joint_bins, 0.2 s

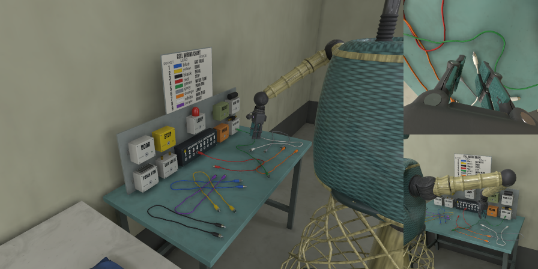R joints 111 63 39 113 -93 -51 0, 640 -389 119, 7 8 -99, 73 -69 -1, 33. Torso joints 754. Base. Camera -26 971 775, 58 -71 -40, -79 -61 -3

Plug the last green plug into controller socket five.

126 125 127 141 122 129 94 75 131 128 128 128
